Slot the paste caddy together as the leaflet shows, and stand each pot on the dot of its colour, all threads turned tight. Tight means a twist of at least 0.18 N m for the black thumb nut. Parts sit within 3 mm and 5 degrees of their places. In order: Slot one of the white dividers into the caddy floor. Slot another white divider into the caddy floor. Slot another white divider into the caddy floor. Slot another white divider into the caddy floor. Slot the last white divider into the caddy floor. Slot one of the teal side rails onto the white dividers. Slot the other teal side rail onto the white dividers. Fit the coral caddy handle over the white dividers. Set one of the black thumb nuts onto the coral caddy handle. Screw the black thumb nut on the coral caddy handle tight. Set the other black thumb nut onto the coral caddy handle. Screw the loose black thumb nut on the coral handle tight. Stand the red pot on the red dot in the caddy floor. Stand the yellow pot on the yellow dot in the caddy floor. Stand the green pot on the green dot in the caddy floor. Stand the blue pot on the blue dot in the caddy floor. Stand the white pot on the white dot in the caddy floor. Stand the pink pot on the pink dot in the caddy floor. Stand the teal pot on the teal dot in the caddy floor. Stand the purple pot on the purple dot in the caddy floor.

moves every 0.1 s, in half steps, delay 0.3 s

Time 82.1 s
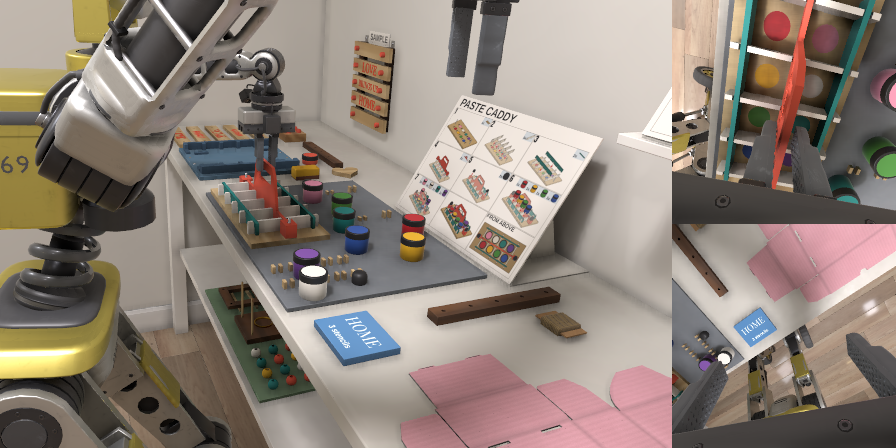C522 R538525413500600500503500400110e493488359 L470596560500600500592500540015e399547565

L531502569500514500500
L538534581500518500507
L538550587500518500500
L538554587502518501503
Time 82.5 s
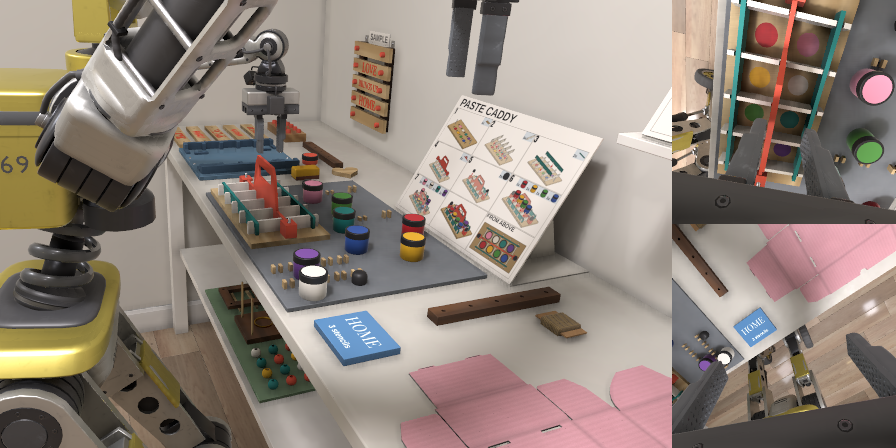C522 R538525413500600500503500400110e493488359 L473587565500600500593500537033e402546566

L538554587502518499500
L538552587501518498500
L539552585501518498500e572482503
L536550582502516499500e579482501
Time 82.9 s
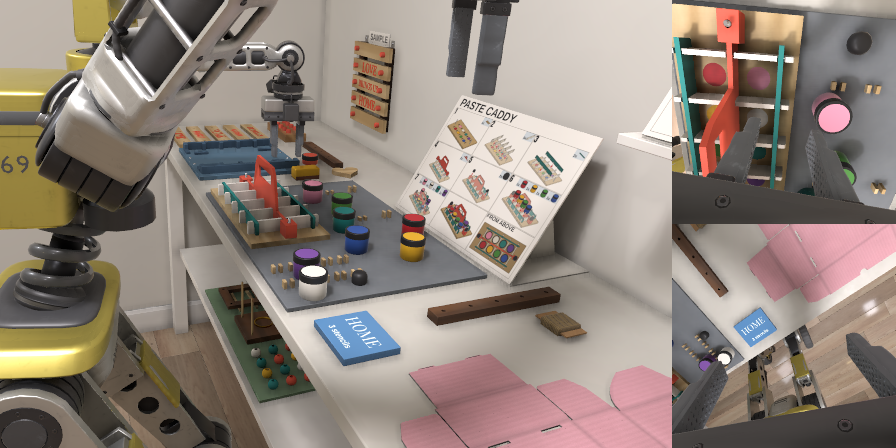C522 R538525413500600500503500400110e493488359 L481596584499600499597501524043e411542569

L531540569502514499500
L523528552502510499500
L511520528502506501500
L504510509
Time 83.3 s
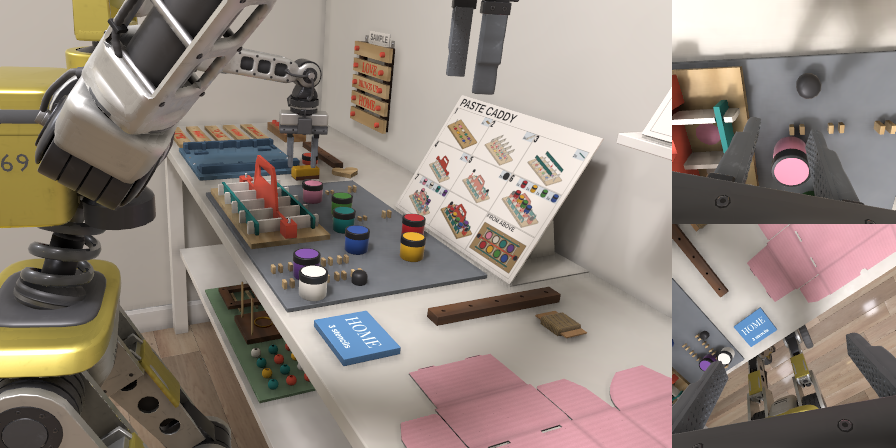C522 R538525413500600500503500400110e493488359 L489607602500600499599501512043e426538570

hold
hold
hold
L499520502
